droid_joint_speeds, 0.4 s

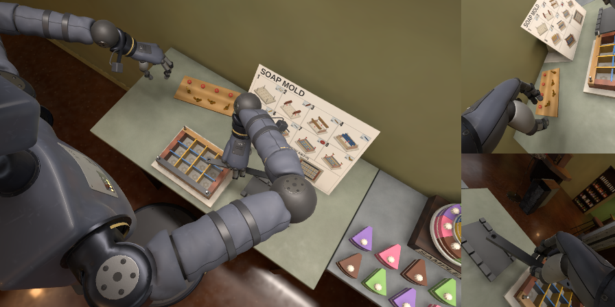R joints 83 18 -109 83 -75 100 33, 437 -125 162, 0 -2 -100, -84 -54 1, 13, tips 15 32 124, 23 60 125, 6 60 126, -10 42 56, -22 42 51. L joints 41 82 -62 123 63 -40 17, 440 300 202, 0 0 -100, -87 50 0, 37, tips 15 -21 125, 23 -72 126, 6 -73 125, -10 -40 66, -21 -39 60. Torso joints 878. Base. Camera 200 -334 1054, 25 28 -93, 75 -66 1

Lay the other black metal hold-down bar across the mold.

[-0.20, -0.54, 0.17, -0.56, 0.25, -0.17, 0.63, 1.00, 0.000, 0.000, 0.000, 0.000, 0.000, 0.000, 0.000, 0.000, 0.000, 0.000, 0.000, 0.000, 0.000, 0.000, 0.000, 0.00, 0.00, 0.00, 0.00, 0.00, 0.00, 0.00, 0.62, 0.000, 0.000, 0.000, 0.000, 0.000, 0.000, 0.000, 0.000, 0.000, 0.000, 0.000, 0.000, 0.000, 0.000, 0.000, 0.000, 0.000, 0.000, 0.000]
